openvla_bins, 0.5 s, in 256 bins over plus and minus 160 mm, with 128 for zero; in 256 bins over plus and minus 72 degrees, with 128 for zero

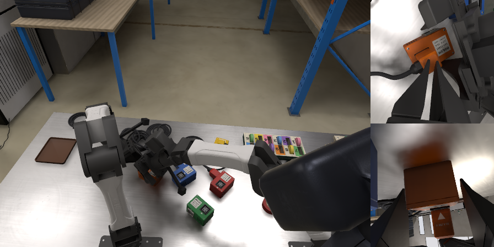R -121 195 948, -58 31 75, -52 57 -64, 75. L -155 130 909, 44 72 54, 35 42 -84, 8. Camera 817, 2 -73 -68

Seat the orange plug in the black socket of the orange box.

134 130 126 127 129 127 254 128 116 135 127 128 127 29
